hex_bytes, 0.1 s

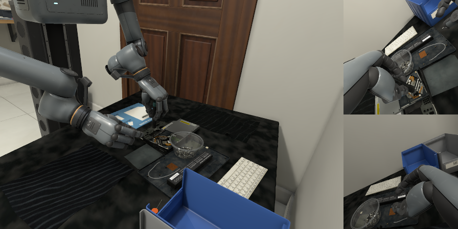R -83 317 511, 72 50 48, 56 -1 -83, 8, tips 17 29 123, 25 64 125, 6 44 75, -13 40 67. L -40 336 676, 4 100 7, -87 0 50, 8, tips 16 -34 123, 24 -57 124, 6 -59 124, -14 -43 56. Base. Camera 960, 3 44 90, 100 -7 0

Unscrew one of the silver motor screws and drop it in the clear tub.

800800800800800800E9A8008008008008008008008008008008008007F68027FD81382FAB9FFF800800800800800800800800800800800800800800800
